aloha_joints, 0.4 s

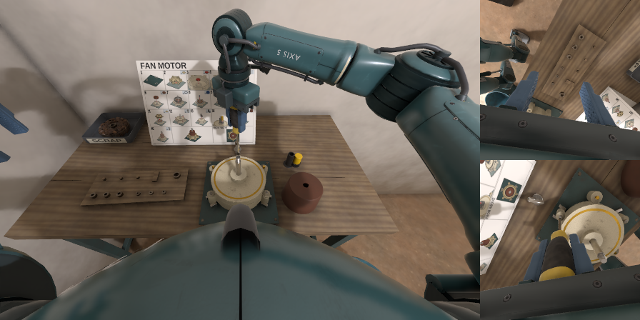R joints 93 9 -83 78 -89 98 -68, 484 11 196, 1 -2 -100, -68 -73 0, 29. L joints 135 86 -103 119 -71 115 -33, 311 390 298, 1 0 -100, 94 34 1, 62. Torso joints 389. Base. Head 0 50. Camera 106 0 492, 64 0 -77, 0 -100 0
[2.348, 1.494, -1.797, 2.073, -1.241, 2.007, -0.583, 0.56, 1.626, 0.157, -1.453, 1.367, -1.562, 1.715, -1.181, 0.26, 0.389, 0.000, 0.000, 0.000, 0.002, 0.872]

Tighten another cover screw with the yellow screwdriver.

[2.348, 1.494, -1.797, 2.074, -1.241, 2.006, -0.582, 0.56, 1.621, 0.176, -1.447, 1.393, -1.563, 1.709, -2.095, 0.00, 0.389, 0.000, 0.000, 0.000, 0.002, 0.872]
